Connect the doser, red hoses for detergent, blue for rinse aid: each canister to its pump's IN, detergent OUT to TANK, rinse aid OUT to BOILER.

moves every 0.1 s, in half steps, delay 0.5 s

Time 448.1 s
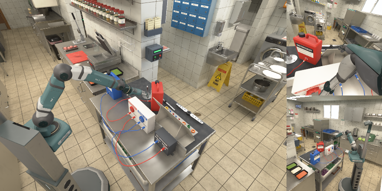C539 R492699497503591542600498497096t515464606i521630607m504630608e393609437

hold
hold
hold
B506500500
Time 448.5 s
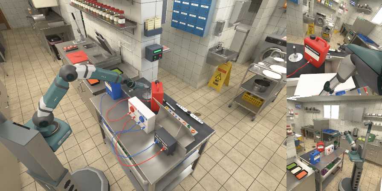C539 R496696509501594533599494513096t515464606i521630607m504630608e397614443

B518500500
B533500500
B546500500
B556500500
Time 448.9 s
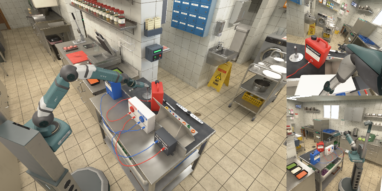C539 R496696510501594533599494514096t515464606i521630607m504630608e397615444

B562500500
B564500500
B562500500
B556500500
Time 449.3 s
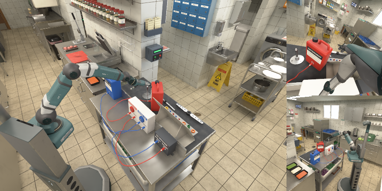C539 R499695518502594534599493514096t515464606i521630607m504630608e399615450

B547500500
B536500500
B522500500
hold
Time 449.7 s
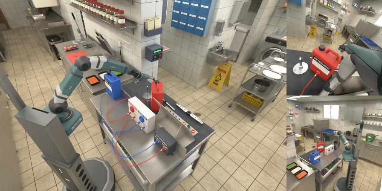C539 R508696542501594533599494514096t515464606i521630607m504630608e408615473

hold
hold
hold
hold
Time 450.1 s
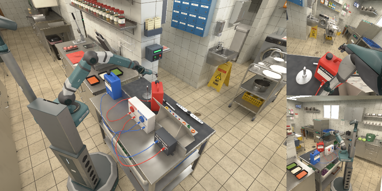C539 R514696560501594533599494514096t515464606i521630607m504630608e415615492

R518510512t500505505i500495505m500495505
R535516519501500503500
R550526530499502504500t500504504i500497502m500498502
R557530534499502504500t500504502i500497501m500498500
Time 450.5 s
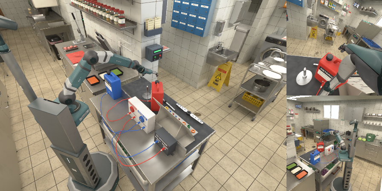C539 R514695560501594533599493514096t515464606i521630607m504630608e416615494

R558532535t501500500m500499500
R557532534501502503500t500502501i500496503m500497502
R553540529t500509505i500492505m500495503
R549550521499502502500t500517509i500487507m500492504
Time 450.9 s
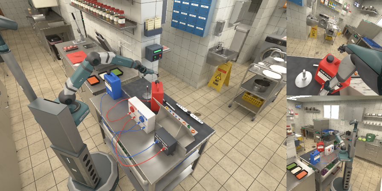C539 R519698563500594533599495514096t515468610i521626611m504626612e419618496

R536558510t500498499i500503499m500501500
R524560500i500507496m500504498
R513556495501502498500
R506548495
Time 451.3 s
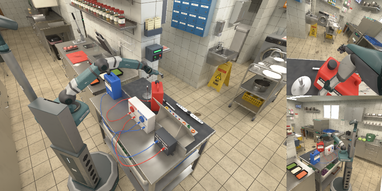C539 R531705570498595533599498513096t515470612i521623612m504625613e429633502

R502538497t500498499
R501526496
R499514497
hold
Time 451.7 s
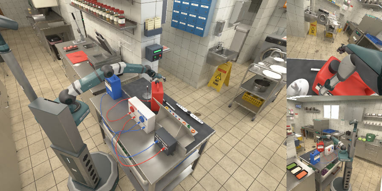C539 R538717572497595532599499512096t515472613i521622613m504624613e436648506

hold
hold
R494502498i500496503m500495504
R489504498
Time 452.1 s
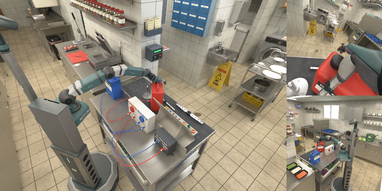C539 R538724571498595532599498511096t515469611i521624612m504625613e437652506

R491502499i500496503m500495504
R496500499i500497503m500495504
Ri500497503m500495503
Ri500496503m500495503
Ri500501499m500495503
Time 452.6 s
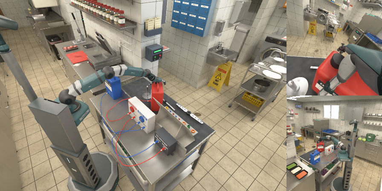C539 R537724571498595532599499511096t515468611i521623613m504623614e437651506

Rm500496503
Rm500496503
hold
Rt500509505i500493503m500496500
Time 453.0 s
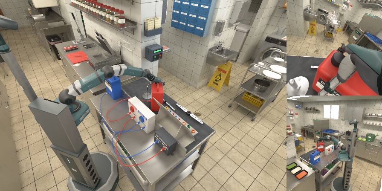C539 R537724571498595533599498511096t515469612i521620616m504617619e436649506

Rt501523511i499483507m500490501
Rt502538513i499473508m500484501
Rt502540511i499472507m500482502
R494502501t502537508i499470507m500479503
R488506499497498501500t502536506i499470507m500478503
